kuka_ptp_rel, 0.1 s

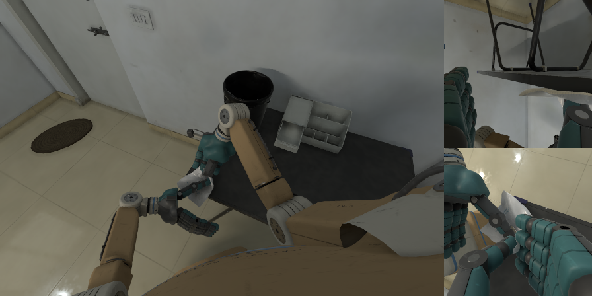R joints 15 -1 93 24 -105 38, 462 -102 828, -2 39 -92, 89 -41 -19, 0, tips 0 -13 181, 43 6 184, 14 7 184, -14 7 184, -43 6 184. L joints 12 -4 54 68 -90 154, 349 -64 759, -23 -93 -28, 97 -24 0, 156, tips 0 96 181, 43 -93 184, 14 -93 184, -14 -93 184, -43 -93 184. Torso joints 599. Camera 86 -26 1488, 55 -20 -81, -35 -94 0

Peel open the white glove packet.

R: PTP_REL {A1 0.10, A2 -0.02, A3 0.02, A4 0.00, A5 -0.10, A6 0.08}
L: GRIP(148.7)
